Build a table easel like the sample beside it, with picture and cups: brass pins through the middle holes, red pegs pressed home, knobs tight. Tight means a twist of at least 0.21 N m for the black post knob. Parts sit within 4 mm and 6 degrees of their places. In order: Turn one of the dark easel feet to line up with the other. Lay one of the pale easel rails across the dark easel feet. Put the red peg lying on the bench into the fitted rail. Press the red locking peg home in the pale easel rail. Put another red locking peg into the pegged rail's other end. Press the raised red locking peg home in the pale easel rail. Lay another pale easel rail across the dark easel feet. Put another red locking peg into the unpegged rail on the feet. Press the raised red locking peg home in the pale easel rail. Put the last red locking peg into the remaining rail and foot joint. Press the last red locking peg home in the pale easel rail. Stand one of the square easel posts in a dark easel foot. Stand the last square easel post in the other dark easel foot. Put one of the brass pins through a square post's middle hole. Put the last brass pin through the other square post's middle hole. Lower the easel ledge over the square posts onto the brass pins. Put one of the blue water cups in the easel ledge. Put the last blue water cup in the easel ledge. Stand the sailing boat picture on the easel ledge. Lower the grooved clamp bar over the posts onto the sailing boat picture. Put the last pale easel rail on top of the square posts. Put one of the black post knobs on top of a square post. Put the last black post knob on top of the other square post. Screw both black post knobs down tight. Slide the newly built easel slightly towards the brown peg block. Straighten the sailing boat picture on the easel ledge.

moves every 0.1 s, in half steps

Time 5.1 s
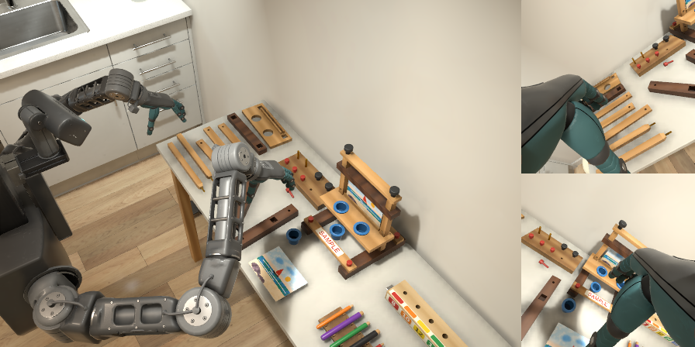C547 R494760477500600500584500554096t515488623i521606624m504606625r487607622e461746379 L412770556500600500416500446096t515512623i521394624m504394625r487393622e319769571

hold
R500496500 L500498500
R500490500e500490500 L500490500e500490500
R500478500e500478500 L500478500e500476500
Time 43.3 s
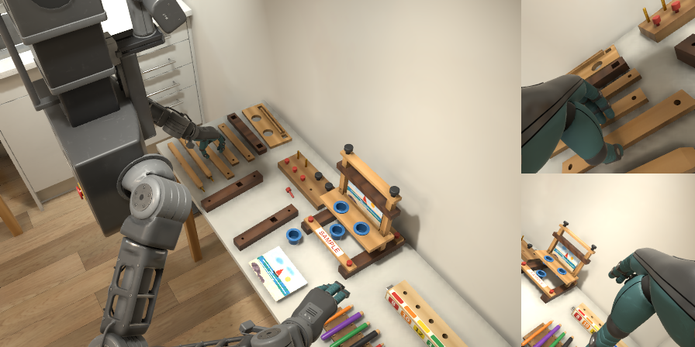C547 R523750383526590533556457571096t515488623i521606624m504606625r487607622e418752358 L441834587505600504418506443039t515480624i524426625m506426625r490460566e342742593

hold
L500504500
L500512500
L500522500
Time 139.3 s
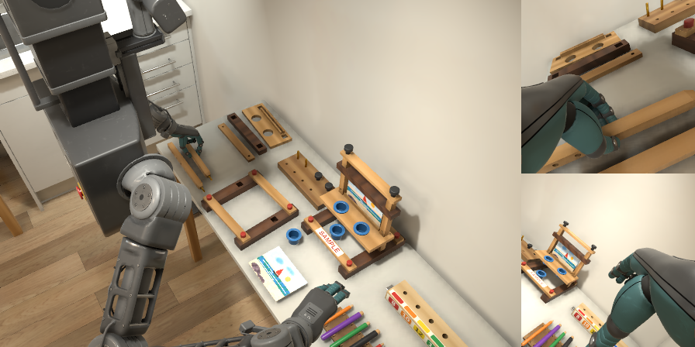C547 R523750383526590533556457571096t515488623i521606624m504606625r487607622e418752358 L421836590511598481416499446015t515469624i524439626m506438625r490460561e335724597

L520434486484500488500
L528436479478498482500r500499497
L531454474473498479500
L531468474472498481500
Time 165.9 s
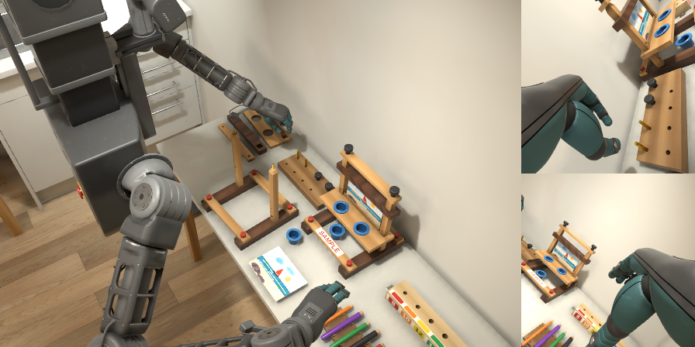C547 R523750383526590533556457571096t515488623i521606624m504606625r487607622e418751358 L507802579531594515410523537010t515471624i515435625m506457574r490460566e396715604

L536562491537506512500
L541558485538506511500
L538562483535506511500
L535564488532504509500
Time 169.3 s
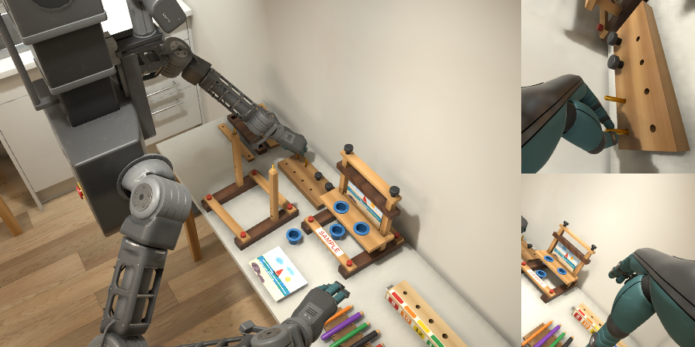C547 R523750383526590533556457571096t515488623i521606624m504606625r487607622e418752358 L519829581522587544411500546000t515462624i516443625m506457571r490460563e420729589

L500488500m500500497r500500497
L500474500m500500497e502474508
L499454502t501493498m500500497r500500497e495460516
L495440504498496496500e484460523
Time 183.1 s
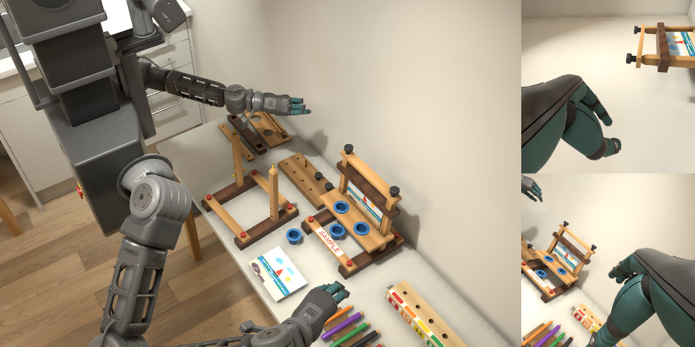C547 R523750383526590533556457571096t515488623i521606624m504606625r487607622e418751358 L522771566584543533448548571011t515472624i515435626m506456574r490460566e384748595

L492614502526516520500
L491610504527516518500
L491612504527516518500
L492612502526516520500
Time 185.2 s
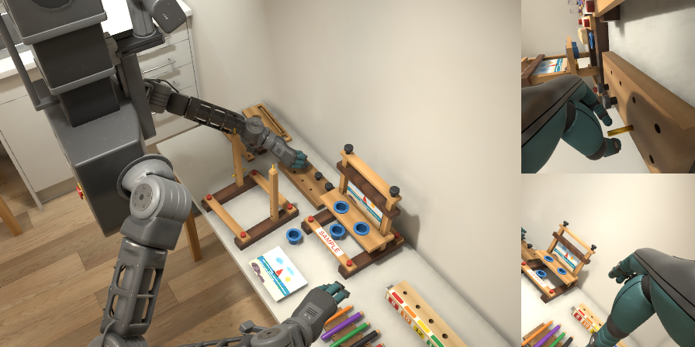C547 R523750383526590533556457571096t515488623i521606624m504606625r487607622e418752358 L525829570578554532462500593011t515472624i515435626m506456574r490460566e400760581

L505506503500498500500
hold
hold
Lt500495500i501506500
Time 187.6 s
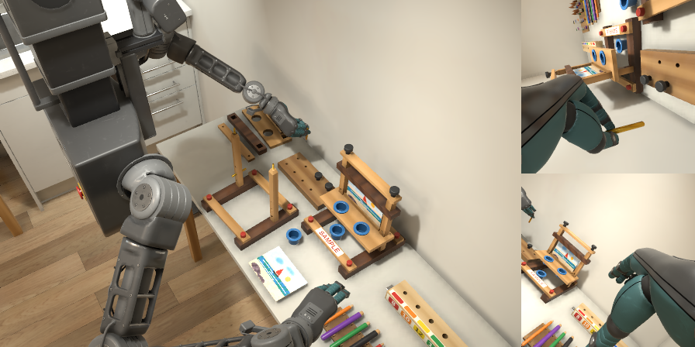C547 R523750383526590533555457571096t515488623i521606624m504606625r487607622e418752358 L525789571580552529476484596000t515464625i516445626m507455564r490458557e406719600

Re500496500 L495392493523522509500e507384504
L490406482525524508500e504396498
L480428470525526508500
L476448463527528509500
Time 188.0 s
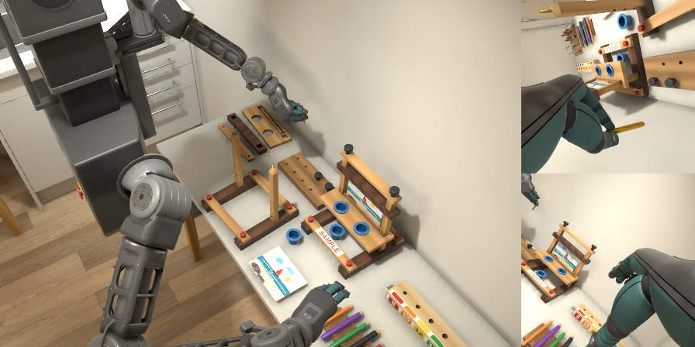C547 R523750383526590533556457571096t515488623i521606624m504606625r487607622e418751358 L522771566582552523495466594000t515464625i516445626m507455564r490458557e407696600

L472468456527528509500
L471480451527526509500
L468490449527526509500
L468496449529528510500
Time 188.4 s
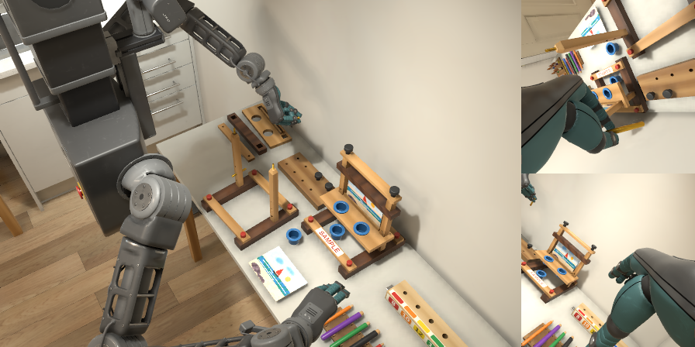C547 R523750383526590533556457571096t515488623i521606624m504606625r487607622e418751358 L516767556583553518516448584000t515464625i516445626m507455564r490458557e410682595

L466500448529528510500
L467500446527526509500
L464500447527526509500
L464500447527526509500e517470471
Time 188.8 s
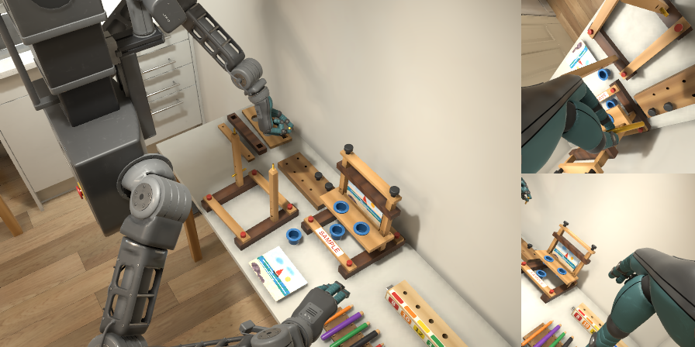C547 R523750383526590533556457571096t515488623i521606624m504606625r487607622e418751358 L508767544582555513534434567000t515464624i516445626m507455564r490458557e415671587

L467500446527528509500e515490483
L469500450524526510500e513500489
L481498468515516506500e510498492
L493500489e504502498
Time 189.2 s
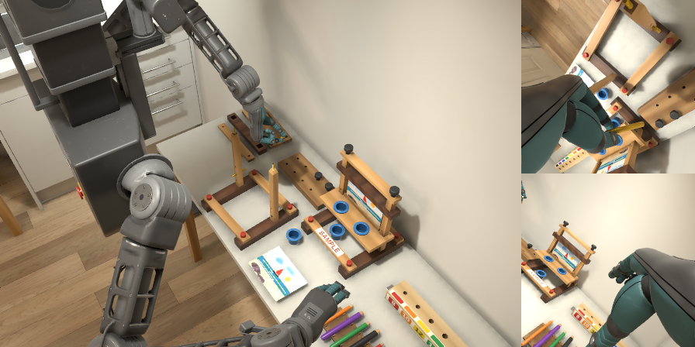C547 R523750383526590533556457571096t515488623i521606624m504606625r487607622e418751358 L503767536581558509547428551000t515464624i516445626m507455564r490458557e418669584

Le502504501
L500500500500500500500
hold
L498500496502502501500
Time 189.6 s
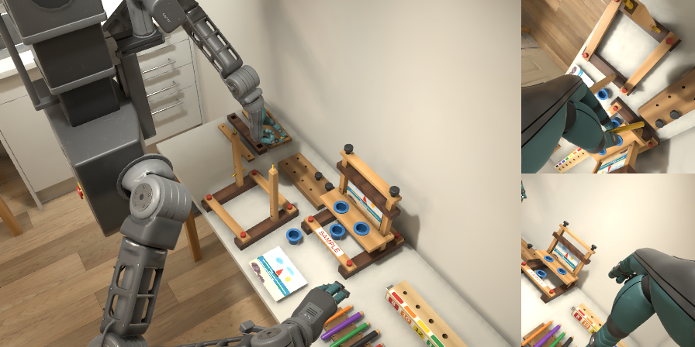C547 R523750383526590533555457571096t515488623i521606624m504606625r487607622e418751358 L503767536581558509547427550000t515464624i516445626m507455564r490458557e418669584

L486500480511510504500
L473500459522520506500
L467500446528526507500
L465500445527528509500t502491497
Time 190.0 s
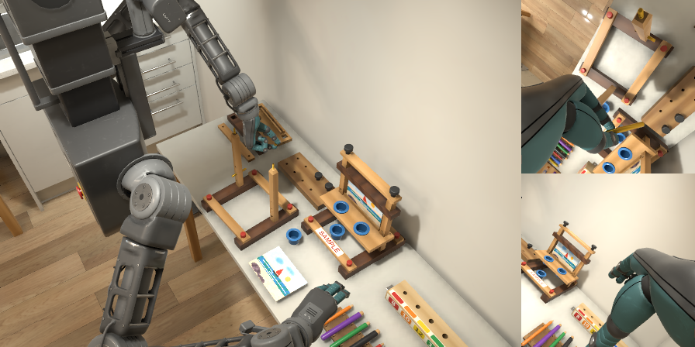C547 R523750383526590533556457571096t515488623i521606624m504606625r487607622e418751358 L498767527579561506556423531000t515464624i516445626m507455564r490458557e421665577

L465500445527528509500e527494465
L465500445527528509500e528512479
L467500446527526509500e531522483
L467500446527526509500e534526481
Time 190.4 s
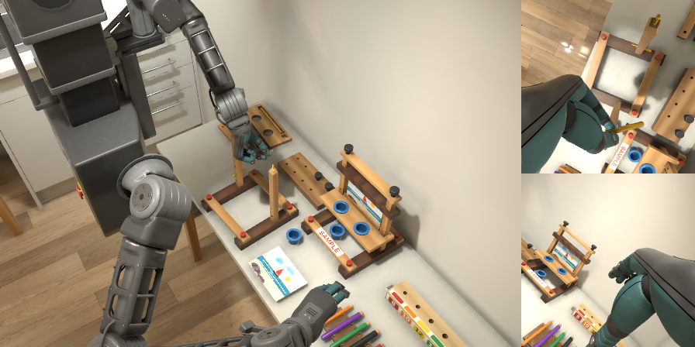C547 R523750383526590533556457571096t515488623i521606624m504606625r487607622e418751358 L490767516576565503565424503000t515463624i516445626m507455564r490458557e427665571

L467502446527526509500e538532478
L468504449527526509500e539522465
L469510450527528509500
L470520452527528509500
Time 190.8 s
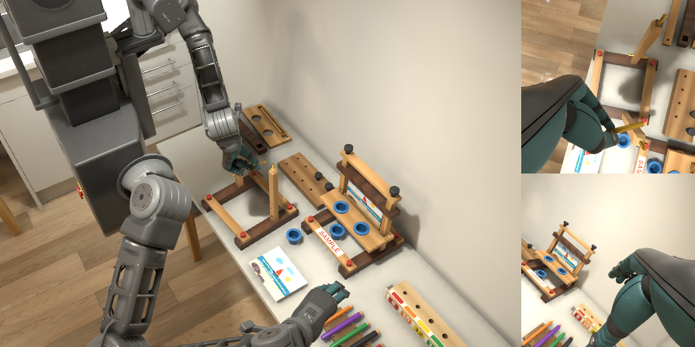C547 R523750383526591533556457571096t515488623i521606624m504606625r487607622e418751358 L483769505572570502568431475000t515463624i516445626m507455564r490458557e436670563

L472536456527526509500e544528440
L477552464527526509500e550562455
L486576473524526507500e549596471
L491598483522524506500e544620480
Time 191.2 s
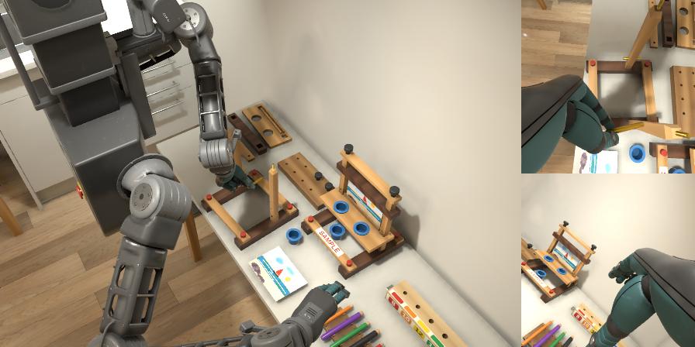C547 R523750383526591533556457571096t515488623i521606624m504606625r487607622e418751358 L479782498568573502564442450000t515463624i516445626m507455564r490458557e445681553

L495610493520520505500e533636487
L498612496519518504500e520636489
L498614499518518506500e507634488
L501610503518516506500e494630490
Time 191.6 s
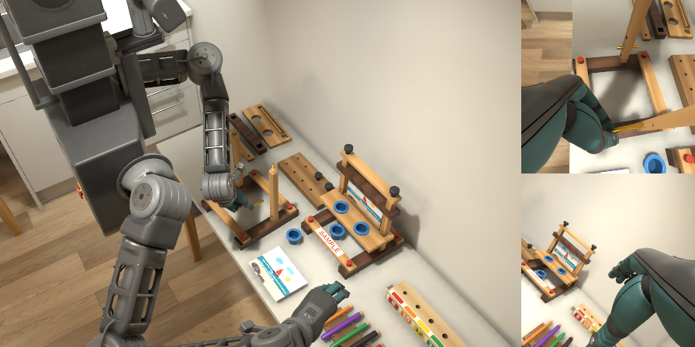C547 R523750383526591533556457571096t515488623i521606624m504606625r487607622e418751358 L479806497565576503559453434000t515463624i516445626m507455564r490458557e450710551

L508598507514514504500e486616492
L516580512511510502500e481588501
L519550516506506501500e483558506
L515522514e487530511
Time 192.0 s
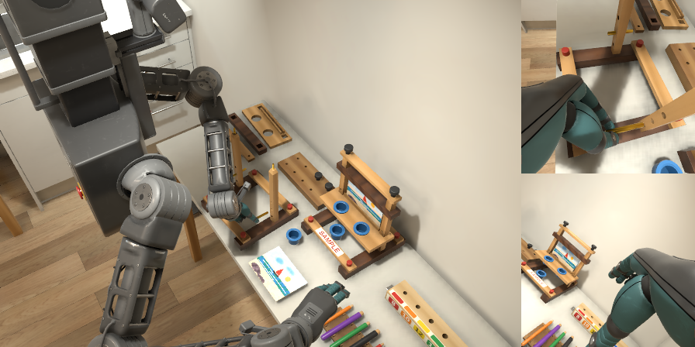C547 R523750383526590533555457571096t515488623i521606624m504606625r487607622e418751358 L481820499563577504555459427000t515463624i516445626m507455564r490458557e447729550

L509506508e491516511
L505500503e492514509
Le494510506
hold
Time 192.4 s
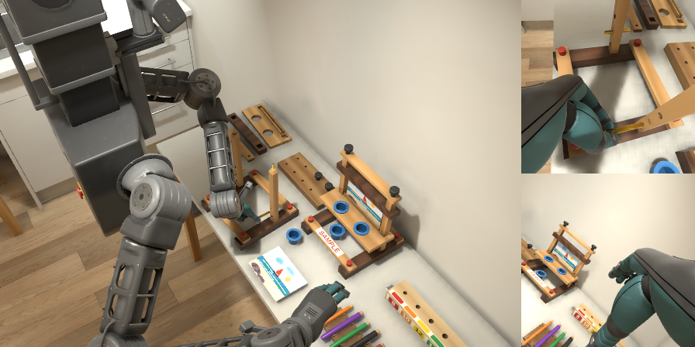C547 R523750383526590533555457571096t515488623i521606624m504606625r487607622e418751358 L482821500563577504555459427000t515463624i516445626m507455564r490458557e445732552

hold
R502510517503494499500e512522512
R504522537503488499500e523538520
R508536565505478499500e527538521
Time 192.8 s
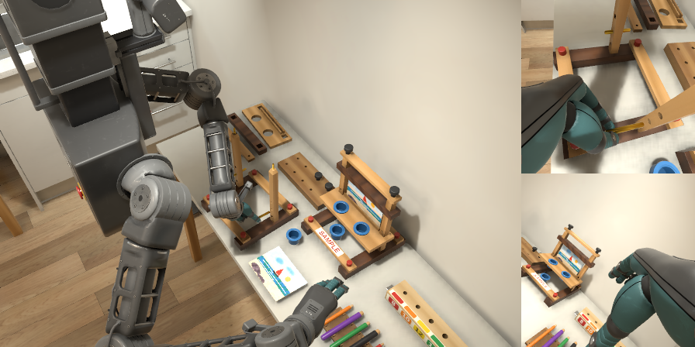C547 R523753388525590536551456574096t515488623i521606624m504606625r487607622e420755360 L482821500564577504555459427000t515463624i516445626m507455564r490458557e445733552

R508548586506472497500
R509554596507468495500
R510556598509466496500
R511554599508466498500
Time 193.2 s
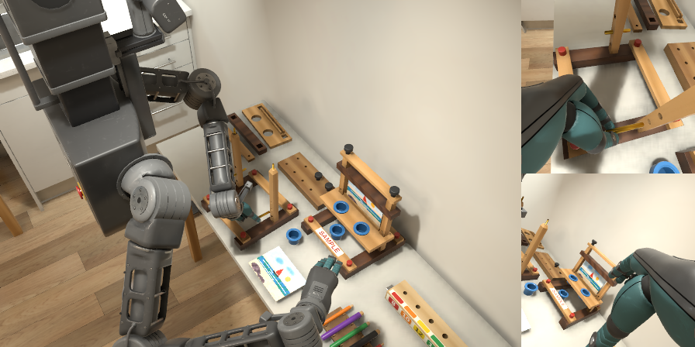C547 R525764409517587547531450581096t515488623i521606624m504606625r487607622e426761364 L482821500564577504555459427000t515463624i516445626m507455564r490458557e445732552

R511554599508466498500
R511556599509468496500
R511556599509468496500e555518513
R511556599507468495500
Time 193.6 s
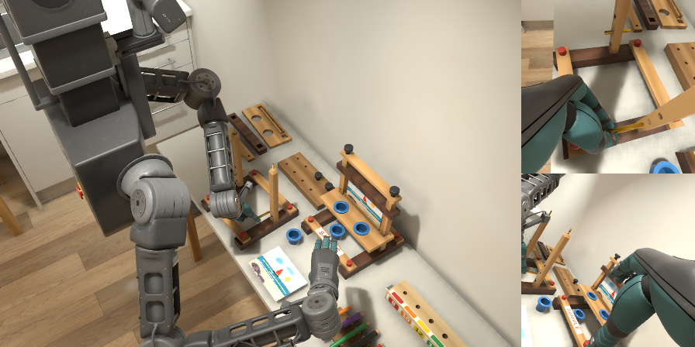C547 R527776431507583555510445583096t515488623i521606624m504606625r487607622e437765366 L482821500563577504555459427000t515463624i516445626m507455564r490458557e445732552

R511554597507466495500 L500500500
R511554599509466496500
R511554599508468498500
R511554599508468498500
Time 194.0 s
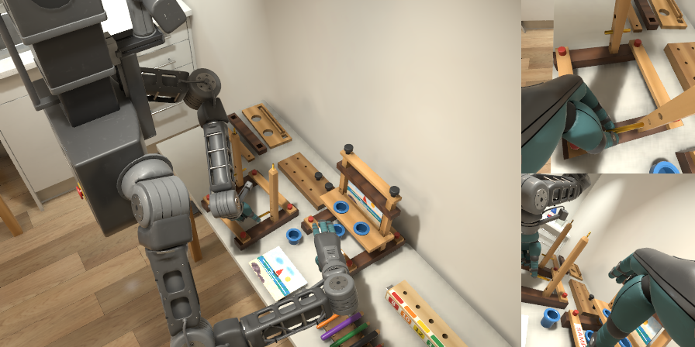C547 R529788452495580560488440579096t515488623i521606624m504606625r487607622e452770373 L482821500564577504555459427000t515463624i516445626m507455564r490458557e445733552

R511556599509468496500
R511556599507468495500
R510556601507468495500
R510554601509468496500
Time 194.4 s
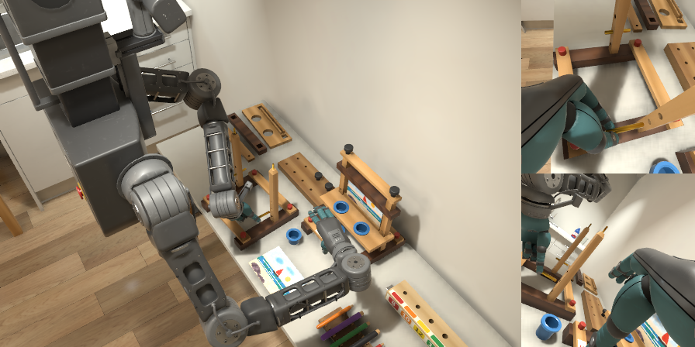C547 R531799473483577562468436570096t515488623i521606624m504606625r487607622e468774388 L482821500564577504555459427000t515463624i516445626m507455564r490458557e445733552

R510554601508468498500
R511552597506468497500e573490596
R511548588506472497500e569482596
R508534562504480498500
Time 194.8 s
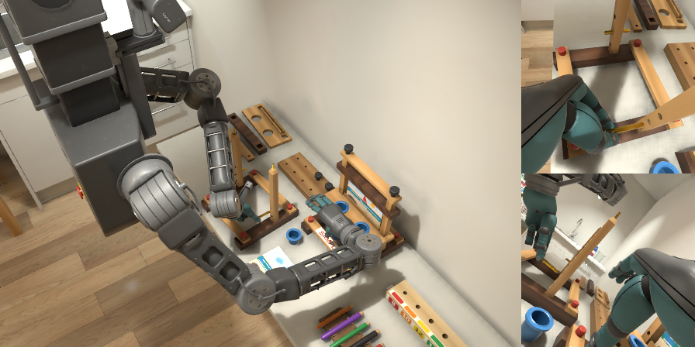C547 R533809493471574561452433557096t515488623i521606624m504606625r487607622e483773409 L482821500564577504555459427000t515463624i516445626m507455564r490458557e445732552

R503522539501488498500
R502512517501494498500
hold
R501502503
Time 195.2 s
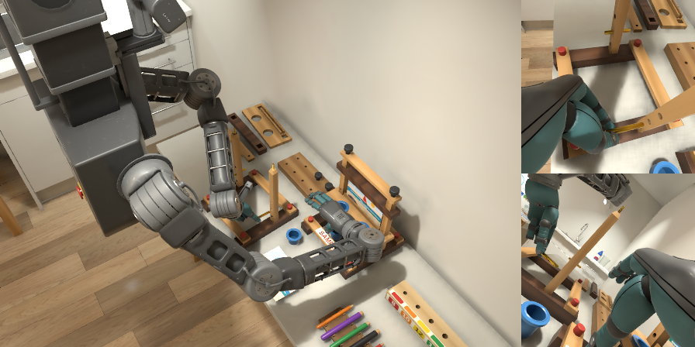C547 R533811496469573560449433555096t515488623i521606624m504606625r487607622e487771416 L482821500564577504555459427000t515463624i516445626m507455564r490458557e445732552

hold
R500500500
hold
hold
L500496500502500497500
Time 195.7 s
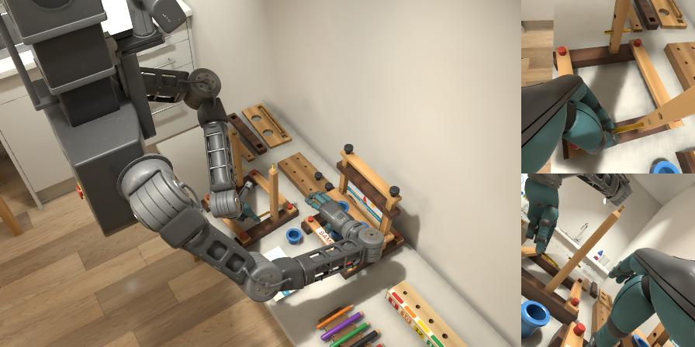C547 R533812496469574560450434555096t515488623i521606624m504606625r487607622e487771416 L482821500564577504555459427000t515463624i516445626m507455564r490458557e445732552

L502494501505498491500e497512498
L503496502506498494500e493518500
L506498506504498498500e491518504
L510498506e491514507
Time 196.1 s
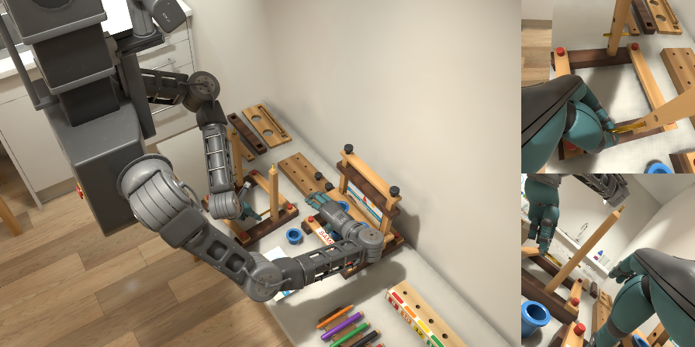C547 R533812496469574560450434555096t515488623i521606624m504606625r487607622e487771416 L483820501566575507554459427000t515463624i516445626m507455564r490458557e444735552

L509500508e490516508
L509500505e490514508
L509500505e491512507
Le491514507
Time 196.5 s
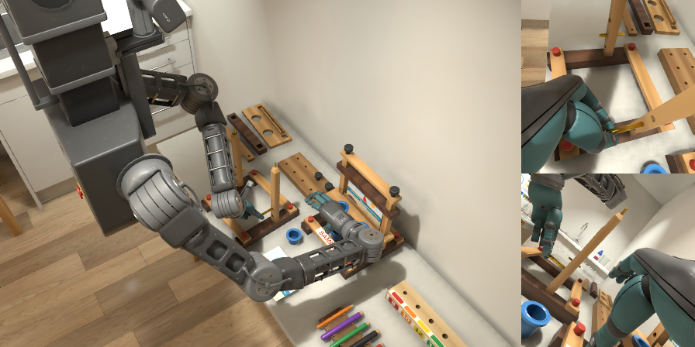C547 R533812496469574560450434555096t515488623i521606624m504606625r487607622e487771416 L485820502566575507554459427000t515463624i516445626m507455564r490458557e442738553

L502500504
hold
hold
Le496506502
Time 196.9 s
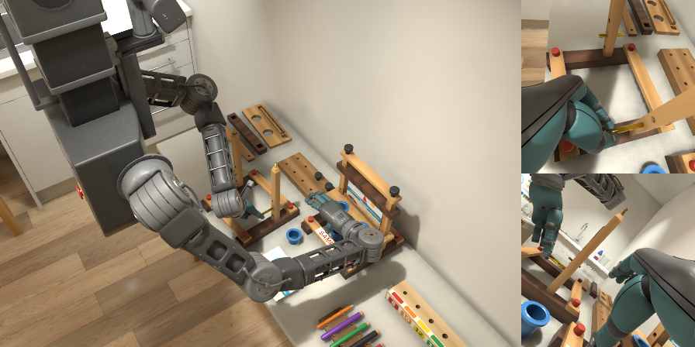C547 R533812496469574560450434555096t515488623i521606624m504606625r487607622e487771416 L485820502566574507554459427000t515463624i516445626m507455564r490458557e442739554

hold
hold
L498500499
L497500498e492514502
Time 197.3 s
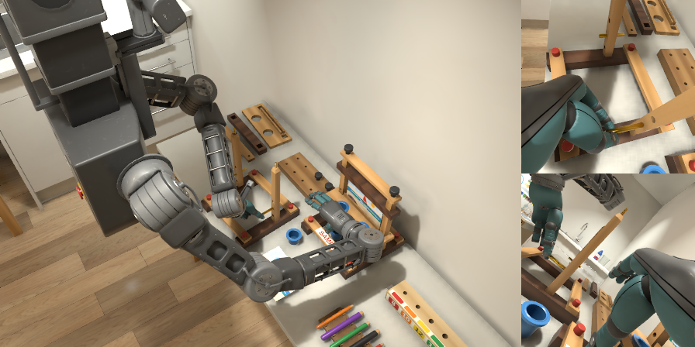C547 R533812496469574560450434555096t515488623i521606624m504606625r487607622e487771416 L485820502566574507554459427000t515463624i516445626m507455564r490458557e441740554

L496502495e487522502
L493504496e487522502
L495504497499500502500e489518503
L498504499e489516503
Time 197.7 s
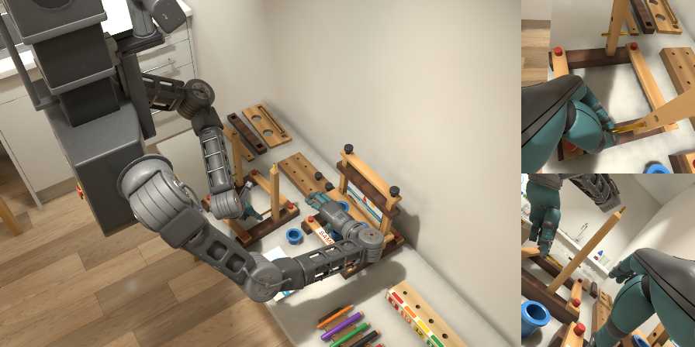C547 R533812496469574560450434555096t515488623i521606624m504606625r487607622e487771416 L484821502566575507555459427000t515463624i516445626m507455564r490458557e439744555

L500502500499500502500e489516503
Le489514503
hold
hold
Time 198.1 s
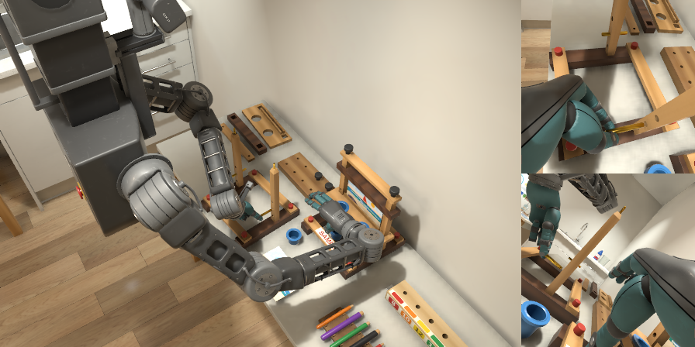C547 R533812496469574560450434555096t515488623i521606624m504606625r487607622e487771416 L484821502565575507555459427000t515463624i516445626m507455564r490458557e437747555

hold
L502502501502500497500e496508500
L503502502503500495500e492514498
L505502503e489516498
L508500507e490512501
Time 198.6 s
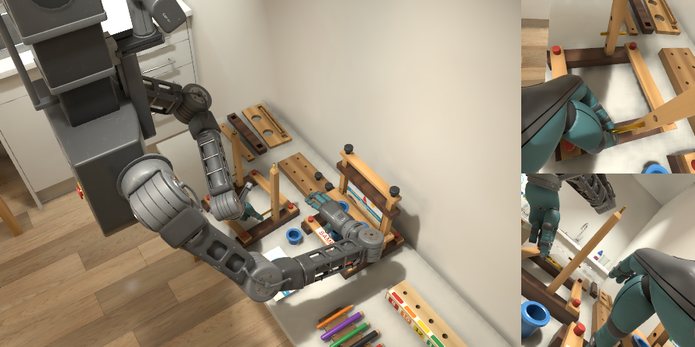C547 R533812496469574560450434555096t515488623i521606624m504606625r487607622e487771416 L485821502567574508554459426000t515463624i516445626m507455564r490458557e435749555

L508500507e495506501
L509500505e499502502
L505500503
hold
